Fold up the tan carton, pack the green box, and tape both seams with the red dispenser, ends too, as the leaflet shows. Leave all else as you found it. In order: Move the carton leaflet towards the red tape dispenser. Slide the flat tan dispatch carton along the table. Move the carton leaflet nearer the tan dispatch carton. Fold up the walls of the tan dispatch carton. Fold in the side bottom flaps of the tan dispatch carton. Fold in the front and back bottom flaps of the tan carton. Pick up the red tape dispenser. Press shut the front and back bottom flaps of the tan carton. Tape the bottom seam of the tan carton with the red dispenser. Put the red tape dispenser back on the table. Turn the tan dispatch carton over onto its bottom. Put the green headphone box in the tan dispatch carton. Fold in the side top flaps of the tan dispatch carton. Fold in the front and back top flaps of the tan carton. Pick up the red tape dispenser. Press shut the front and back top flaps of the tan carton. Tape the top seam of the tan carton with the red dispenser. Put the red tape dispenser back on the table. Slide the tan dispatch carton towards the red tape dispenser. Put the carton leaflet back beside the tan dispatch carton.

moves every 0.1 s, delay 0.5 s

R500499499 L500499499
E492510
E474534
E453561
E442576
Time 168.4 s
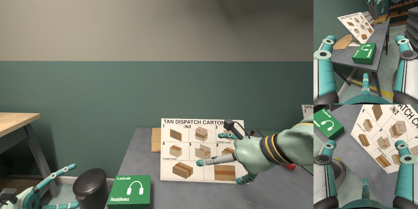C521 R555575329469574559593512534142t500418647i571541647m429541647e634565285 L434601316593508535536473411142t500582647i571459647m429459647e387628234 E497521

E448567
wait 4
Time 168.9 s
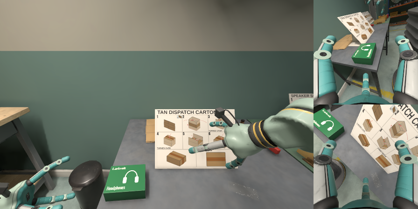C527 R547573333464574556590512541142t500418647i571541647m429541647e629563296 L427599311590508542543472414142t500582647i571459647m429459647e387626225 E492527

hold
hold
hold
R501498499 L501498499
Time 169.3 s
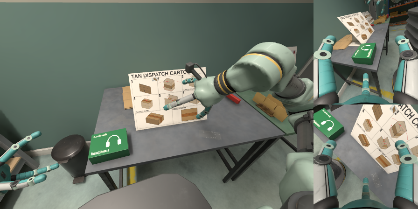C540 R528568340455574549582512556142t500418647i571541647m429541647e615558318 L414595299581508557557472423142t500582647i571459647m429459647e389621207 E482540

R501494499e500496500 L501494499e500496501
R501489499e500491500 L501489499e500490501
R500483499e500484500 L500482499e500483501
R500478499e500479500 L500477499e500478501
R500472499e499475501 L500472499e499474502
R501467499e498471502 L500468499e498472503
R500467499e498471502 L501468499e498472502
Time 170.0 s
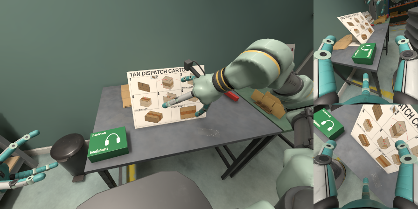C540 R528568341455574549582512557142t500418647i571541647m429541647e615558319 L414594298581508558558472423142t500582647i571459647m429459647e390621206 E482540

R500470499e499473501 L501470499e498473502
R500473499e499475501 L501473499e499474501
R501475499e500477500 L500475499e500475501
R501474499e500476500 L500474499e500475501
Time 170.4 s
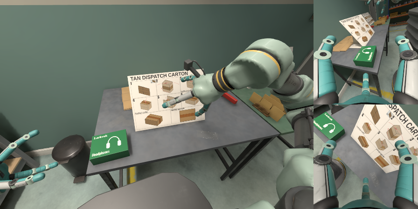C540 R528568341455574549582512557142t500418647i571541647m429541647e615558319 L413594298581508558558472423142t500582647i571459647m429459647e390621206 E482540

R501475499e500476500 L500475499e500475501
R500473499e499475501 L501473499e500475502
R500474499e499476500 L501474499e500475501
R500473499e499475501 L501473499e500474502
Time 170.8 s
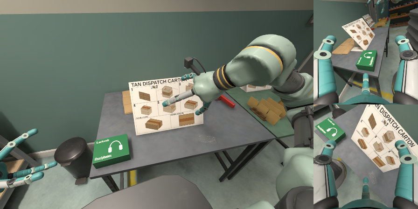C540 R528566341455574549582512557142t500418647i571541647m429541647e615557319 L414592298581509558558472423142t500582647i571459647m429459647e389621206 E482540

R501473499e500475500 L500473499e500473501
R501472499e500474500 L500472499e500473501
R501472499e500474500 L500472499e500473501
R500473498e500474500 L501473499e500473501
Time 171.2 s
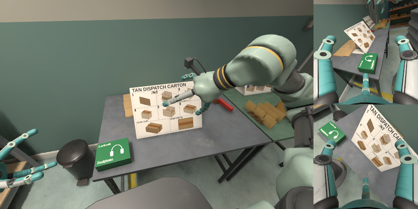C540 R528566341455574549582512557142t500418647i571541647m429541647e615557319 L413593298581509558558472423142t500582647i571459647m429459647e389621206 E482540

R500473499e500474500 L501473499e500473501
R500472499e499473501 L501472499e499473501
R501472499e499475501 L501473499e499474501
R501474498e499476500 L500474499e500475501
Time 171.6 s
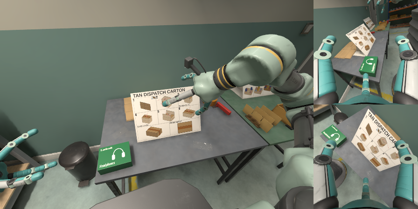C540 R528566341455574549582512557142t500418647i571541647m429541647e615557319 L413593298581509558558472423142t500582647i571459647m429459647e389621206 E482540

R500475498e500476500 L500475499e501475501
R500478499e501477499 L500477499e502475500
R500482499e501481499 L501481499e502478500
R501488499e501488499 L501488499e501485500
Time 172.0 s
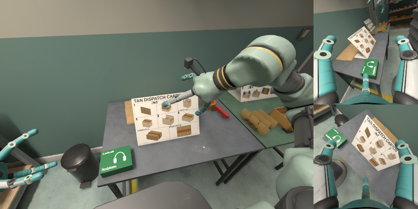C540 R528566341455574549582512557142t500418647i571541647m429541647e615557319 L414593298581508558558472423142t500582647i571459647m429459647e389621206 E482540

hold
hold
hold
hold
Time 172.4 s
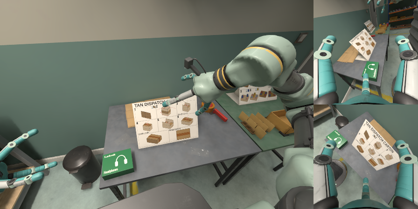C540 R528567341455574549582512557142t500418647i571541647m429541647e615557319 L413593298581508558558473423142t500582647i571459647m429459647e389621206 E482540

hold
hold
B500496503
B500488510
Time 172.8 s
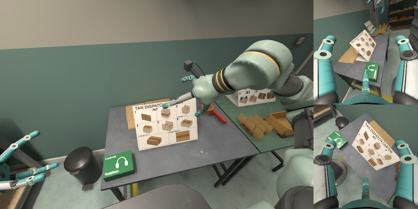C540 R528568341455574549582512556142t500418647i571541647m429541647e615558319 L414595298581508558558472423142t500582647i571459647m429459647e390621206 E482540

B499478520
B499467529
B500458537
B500449544
B500443551
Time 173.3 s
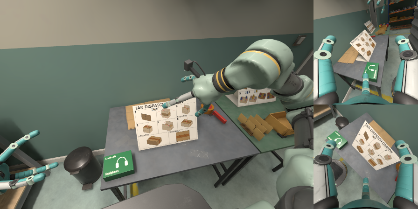C540 R528568341455574549582512557142t500418647i571541647m429541647e616558319 L414594298581508558558472423142t500582647i571459647m429459647e390621206 E482540

B501437555
B501434558
B501432560
B501433561
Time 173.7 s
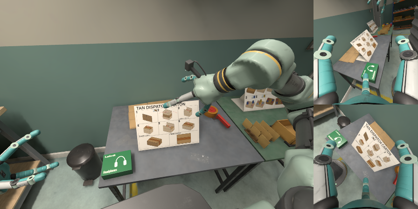C540 R529568341455575549582512556142t500418647i571541647m429541647e618558319 L415595299581508558558472423142t500582647i571459647m429459647e391621207 E482540

B501434559
B501437555
B500442551
B500448545
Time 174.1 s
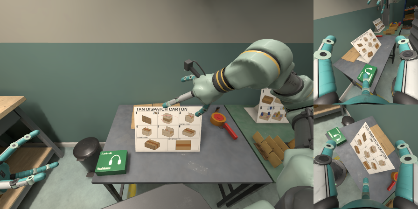C540 R528568341455574549582512556142t500418647i571541647m429541647e615558319 L414594298581508558558472423142t500582647i571459647m429459647e390621207 E482540

B500456539
B500465531
B500476522
B500486512
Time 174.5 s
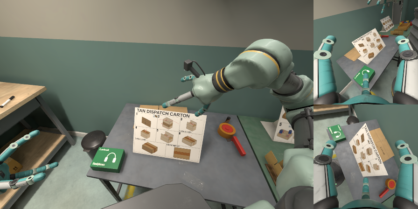C540 R527568341455574549582513557142t500418647i571541647m429541647e614558319 L413594298581509558558473423142t500582647i571459647m429459647e389621206 E482540

hold
hold
hold
hold
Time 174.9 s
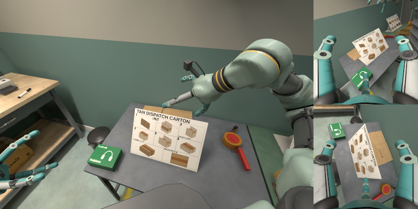C540 R527568341454574549581513557142t500418647i571541647m429541647e613558319 L413594298581509558558473423142t500582647i571459647m429459647e388621205 E482540

hold
hold
hold
hold
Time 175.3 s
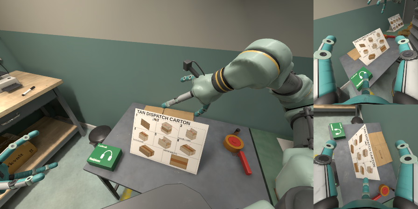C540 R527568340455574549582512557142t500418647i571541647m429541647e614558319 L413594298581508558558472423142t500582647i571459647m429459647e389621205 E482540

hold
Rt500503499i499499499m501499499
Rt500503501i493496502m507496502
Rt500504501i484491505m516491505
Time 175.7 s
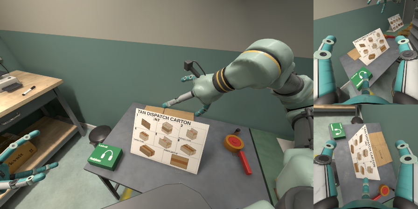C540 R528568341455574549582512557142t500418647i571541647m429541647e615558319 L414594298581509558558473423142t500582647i571459647m429459647e390621206 E482540

Rt500506501i484491504m516491504
Rt500504500i485491503m515491503
Rt500504500i489494501m511494501
Rt500506501i491495500m509495500
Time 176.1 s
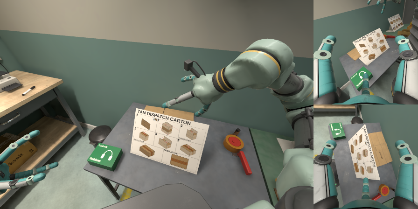C540 R528568341455574549582512557142t500419647i570541647m430541647e615558319 L414594298581508558558472423142t500582647i571459647m429459647e390621206 E482540

Rt500507501i493496500m507496500
Rt500507500i494496499m506496499
Rt500506500i494497499m506497499
Rt500507499i495497498m505497498
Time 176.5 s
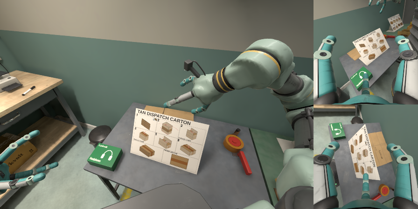C540 R528568341455574549582512557117t500425648i554531651m446531651e615558319 L414594298581508558558472423142t500582647i571459647m429459647e390621206 E482540

Rt500509499i495497498m505497498
Rt500509499i495497498m505497498
Rt500506499i495497498m505497498
Ri496498498m504498498
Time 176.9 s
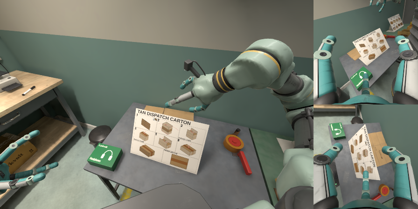C540 R528568341455574549582512557098t500432648i545526651m455526651e615558319 L414594298581508558558472423142t500582647i571459647m429459647e390621206 E482540

R501498498
hold
hold
R501498498
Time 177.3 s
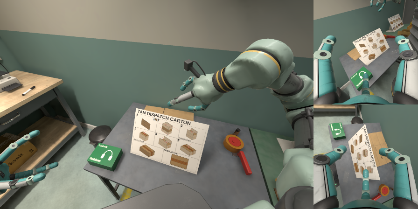C540 R528568341455574549582512557081t500442647i538522649m462522649e615558319 L414594298581508558558472423142t500582647i571459647m429459647e390621206 E482540

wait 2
R501490505498497500500
R502480510496494501500
R503475515495492501500
R503476516494491501500
R502481516494491501500
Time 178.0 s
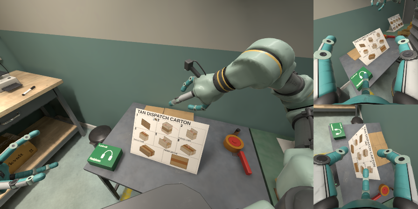C540 R528568340455574549582512557073t500445647i534520647m466520647e615558319 L414594298581508558558472423142t500582647i571459647m429459647e390621206 E482540

R502485516494491501500
R502490516495491501500
R502493516495491501500
R502497516495491501500
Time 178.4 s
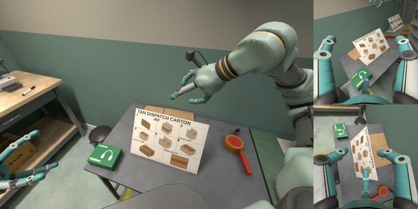C540 R528562344451576542578515561073t500445647i534520647m466520647e615556319 L414594298581508558558472423142t500582647i571459647m429459647e390621206 E482540

R502501516494491501500
R503506516494491501500
R503510516494491501500
R502514516495491501500
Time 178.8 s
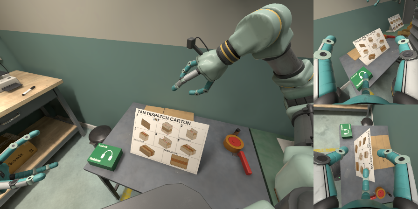C540 R529557350446578531570521568073t500445647i534520647m466520647e614555320 L414594298581508558558472423142t500582647i571459647m429459647e390621206 E482540

R502518516495491501500
R502522516495491501500
R502526516494491501500
R502530516494491500500
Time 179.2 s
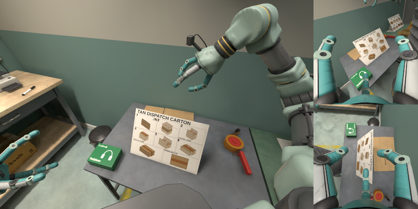C540 R529558355443580519562527574073t500445647i534520647m466520647e612555321 L414594298581508558558472423142t500582647i571459647m429459647e390621206 E482540

R502534516494492500500
R502539516494492500500
R502542516495491501500
R502546516495491501500
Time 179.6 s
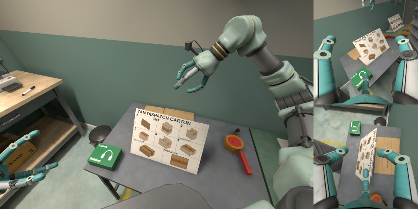C540 R530565361440580507553533578073t500445647i534520647m466520647e611558322 L414594298581509558558472423142t500582647i571459647m429459647e390621206 E482540

R502550516495491501500
R501555515494491501500
R502559516494491501500
R501563516494491501500
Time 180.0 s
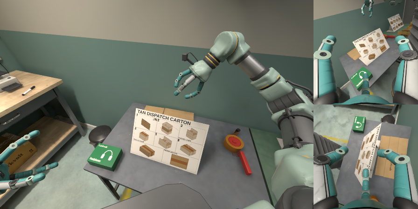C540 R530578366440580494544539581073t500445647i534520647m466520647e609562324 L414594298581509558558472423142t500582647i571459647m429459647e390621206 E482540

R502562515495492500500
R501544509497495500500
R501522504
hold
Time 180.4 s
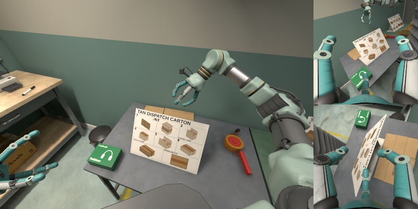C540 R531596372440578482534545582073t500445647i534520647m466520647e605568326 L414594298581509558558472423142t500582647i571459647m429459647e390621206 E482540

hold
hold
R496508494e496510500
R491519491
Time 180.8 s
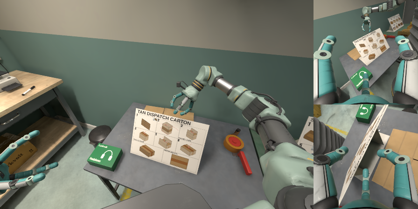C540 R531615377441576472527551582073t500445647i534520647m466520647e596574329 L414594298581509558558472423142t500582647i571459647m429459647e390621205 E482540

R483528487
R480528486
R478525485
R480521485
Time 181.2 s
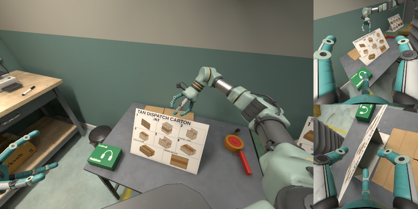C540 R531616377441576472527550582073t500445647i534520647m466520647e596575329 L414594298581508558558473423142t500582647i571459647m429459647e390621205 E482540

R485511485
R490501486
R496496490
R499496494
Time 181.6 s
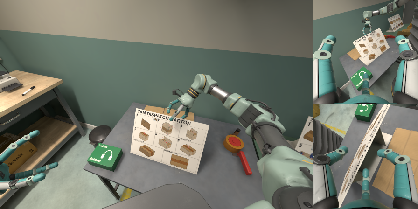C540 R526625373441576472527551582073t500445647i534520647m466520647e595581328 L414594298581509558558472423142t500582647i571459647m429459647e390621205 E482540

hold
hold
hold
Rt500519500
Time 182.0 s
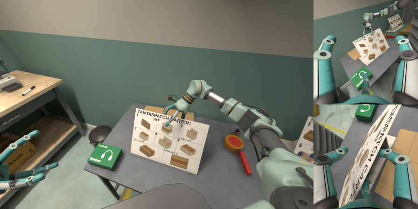C540 R521629368441576472527550582073t500445647i534520647m466520647e595586326 L414594298581508558558472423142t500582647i571459647m429459647e390621205 E482540

Rt500510504
Rt500518500
Rt500526493
Rt500528491
Rt500525490
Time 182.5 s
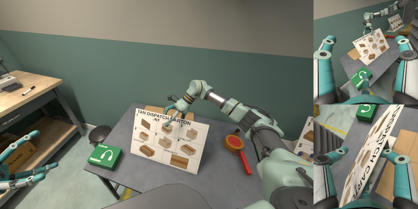C540 R520629368441576472527550582073t500446647i534520647m466520647e595586326 L414594298581508558558472423142t500582647i571459647m429459647e390621205 E482540

Rt500519491
Rt500517492
Rt500515492
Rt500514492
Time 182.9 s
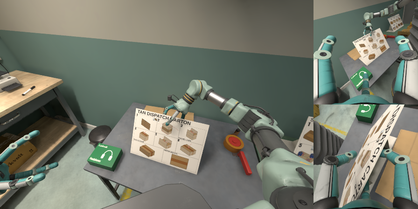C540 R520629368441576472527550582054t500474645i534520647m466520647e595586326 L414594298581508558558472423142t500582647i571459647m429459647e390621205 E482540

Rt500513492
Rt500512494
Rt500513491i500497500m500498500
R501498499t500516484i500494500m500495500
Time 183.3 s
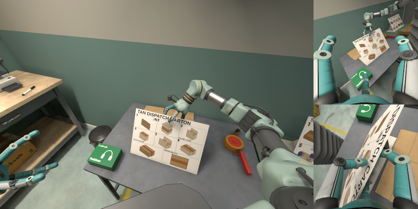C540 R520629368441576472527550582038t500499634i534520647m466520647e595586326 L414594298581508558558472423142t500582647i571459647m429459647e390621205 E482540

R501485500t500515486i500491500m500492500
R501470500t500515485i500487499m500489499
R501460500i498485499m500486499
R501461498i496484498m503485499
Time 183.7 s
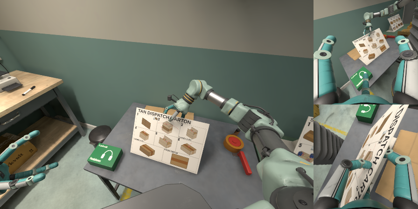C540 R520628368441576473527550582044t500508632i534523647m466522647e595586326 L414594298581508558558472423142t500582647i571459647m429459647e390621206 E482540

R501474497
R500485498
hold
hold
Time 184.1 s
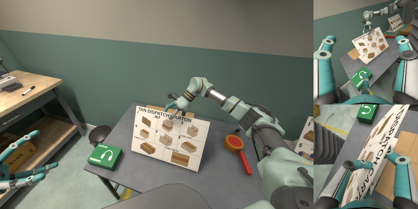C540 R520623368441576473527550582047t500510632i534524647m466524647e596584326 L414594298581509558558472423142t500582647i571459647m429459647e390621205 E482540

hold
hold
B501504494
B503512482
